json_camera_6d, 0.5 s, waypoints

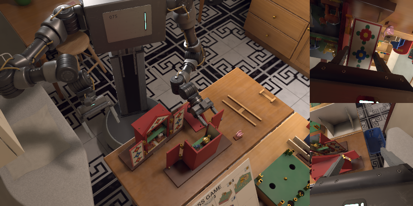R -203 99 1127, 42 87 24, -81 48 -33, 110. L 291 98 1376, 60 77 -24, 79 -50 35, 74. Base. Camera 1314, -1 -58 -82
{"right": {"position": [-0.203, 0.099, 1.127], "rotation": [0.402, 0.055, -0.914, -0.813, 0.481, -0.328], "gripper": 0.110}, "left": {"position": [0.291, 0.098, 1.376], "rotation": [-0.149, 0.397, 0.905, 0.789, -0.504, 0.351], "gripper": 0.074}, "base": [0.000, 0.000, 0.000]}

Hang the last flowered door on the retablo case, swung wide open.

{"right": {"position": [-0.203, 0.099, 1.127], "rotation": [0.402, 0.055, -0.914, -0.813, 0.481, -0.328], "gripper": 0.110}, "left": {"position": [0.290, 0.105, 1.386], "rotation": [-0.149, 0.397, 0.906, 0.789, -0.504, 0.351], "gripper": 0.065}, "base": [0.000, 0.000, 0.000]}
